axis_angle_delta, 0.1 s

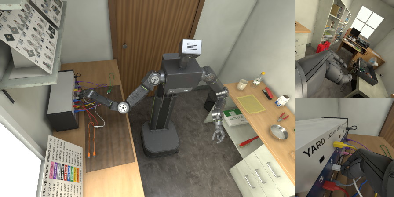R -89 -796 130, -1 -61 -79, -100 6 -3, 0, tips 8 34 103, 15 40 103, 5 37 57, -8 34 49, -18 34 46. L 501 181 202, 56 -74 -37, -76 -64 11, 13, tips 13 -21 104, 13 -57 105, 5 -36 63, -8 -34 55, -18 -33 50. Base. Camera 944 -486 1282, -63 18 -76, 19 98 8

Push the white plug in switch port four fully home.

right position: 0.0 -0.1 0.0; rotation: -0.75 0.31 0.58 0.1; gripper: 1.1; thumb: 0.5 -1.1 0.2; index: -0.2 1.5 0.2; middle: 0.0 0.0 0.3; ring: 0.0 0.0 0.5; little: 0.0 -0.1 0.4
left position: 0.0 -0.1 0.0; gripper: 1.3; index: 0.0 0.0 0.0; middle: 0.0 -0.1 -0.1; ring: 0.0 0.0 0.0; little: 0.0 0.0 -0.1
base: 0.0 0.0 0.0
